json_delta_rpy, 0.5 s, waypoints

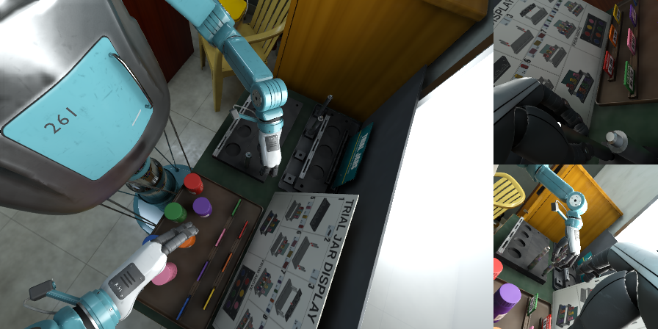R 319 -142 1088, 11 32 -94, 29 89 34, 96, tips 15 -12 123, 21 106 124, 4 106 125. L 408 167 957, 2 0 -100, -67 74 -1, 10, tips 15 -34 124, 21 -58 125, 4 -60 125. Base. Camera 425 -88 1578, -10 35 -93, 89 45 7

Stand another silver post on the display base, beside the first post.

{"right": {"position": {"x": -0.2, "y": 0.0, "z": 0.1}}, "left": {"position": {"x": 0.0, "y": -0.3, "z": -17.9}, "rotation": {"roll": 0.1, "pitch": -0.9, "yaw": 0.0}, "grip": 0.00, "thumb": {"thumb_x": 0.9, "thumb_y": -7.9, "thumb_z": -2.5}, "index": {"index_x": -0.6, "index_y": 5.7, "index_z": -1.9}, "middle": {"middle_x": 0.3, "middle_y": 3.8, "middle_z": -1.4}}}
